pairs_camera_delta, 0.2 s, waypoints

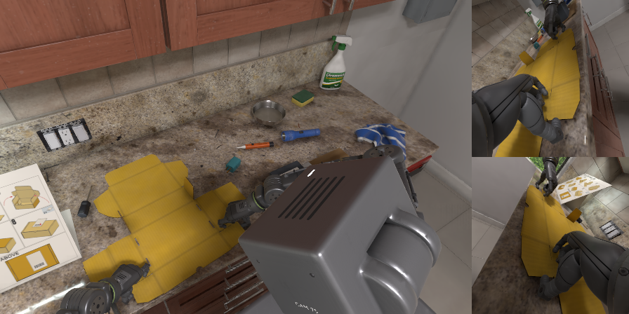R -9 224 973, -17 69 70, -97 -2 -22, 31, tips 11 9 92, 13 68 92, 5 37 63, -8 34 55, -18 33 50. L -265 353 837, 2 60 80, -43 73 -53, 31, tips 12 -9 91, 13 -68 91, 5 -37 63, -8 -34 56, -18 -33 50. Base. Camera 868, 4 -69 -73

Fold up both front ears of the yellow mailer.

R: position x=-3 y=-10 z=-15 rotation rx=-0.3 ry=-0.3 rz=+0.3 grip=-2 thumb thumb_x=+3 thumb_y=+3 thumb_z=-1 index index_x=+0 index_y=+0 index_z=+0 middle middle_x=+0 middle_y=+0 middle_z=+0 ring ring_x=+0 ring_y=+0 ring_z=+0 little little_x=+0 little_y=+1 little_z=+0 | L: position x=+4 y=-14 z=-11 rotation rx=+0.6 ry=+0.3 rz=-0.3 grip=-2 thumb thumb_x=+1 thumb_y=-1 thumb_z=-1 middle middle_x=+0 middle_y=+1 middle_z=+0 ring ring_x=+0 ring_y=+0 ring_z=+0 little little_x=+0 little_y=+0 little_z=+0
